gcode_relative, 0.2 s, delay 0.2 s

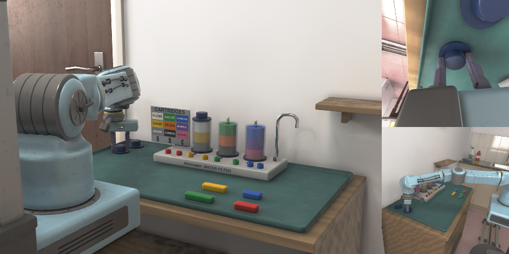R 679 366 26, 1 0 -100, 54 -84 0, 35. Base. Camera -558 -664 445, 84 50 -22, 51 -86 0

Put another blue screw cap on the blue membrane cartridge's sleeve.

G91 G1 X-2.1 Y-16.4 Z28.1 A0.0 B0.0 C0.2 S28.9
